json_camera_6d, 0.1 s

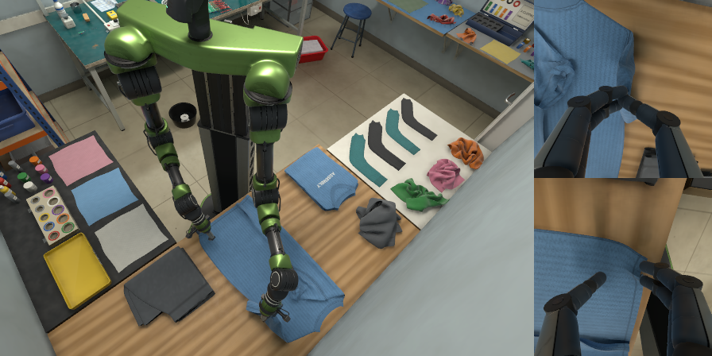R -296 268 1389, -7 54 84, -80 -53 28, 46, tips 0 -32 146, 12 31 147, -12 31 147. L 17 527 1138, 4 63 78, -71 57 -42, 0, tips 0 2 140, 12 -3 143, -12 -7 145. Base. Camera 2160, 7 -54 -84
{"right": {"position": [-0.296, 0.268, 1.389], "rotation": [-0.599, 0.652, -0.466, -0.798, -0.533, 0.280], "gripper": 0.046, "thumb": [0.000, -0.032, 0.146], "index": [0.012, 0.031, 0.147], "middle": [-0.012, 0.031, 0.147]}, "left": {"position": [0.017, 0.527, 1.138], "rotation": [0.705, 0.534, -0.467, -0.708, 0.566, -0.421], "gripper": 0.000, "thumb": [0.000, 0.002, 0.140], "index": [0.012, -0.003, 0.143], "middle": [-0.012, -0.007, 0.145]}, "base": [0.000, 0.000, 0.000]}

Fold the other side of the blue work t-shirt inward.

{"right": {"position": [-0.302, 0.279, 1.395], "rotation": [-0.690, 0.583, -0.429, -0.720, -0.613, 0.325], "gripper": 0.046, "thumb": [0.000, -0.032, 0.146], "index": [0.012, 0.031, 0.147], "middle": [-0.012, 0.031, 0.147]}, "left": {"position": [0.017, 0.527, 1.138], "rotation": [0.705, 0.534, -0.467, -0.709, 0.566, -0.421], "gripper": 0.000, "thumb": [0.000, -0.010, 0.134], "index": [0.012, 0.006, 0.139], "middle": [-0.012, 0.007, 0.138]}, "base": [0.000, 0.000, 0.000]}
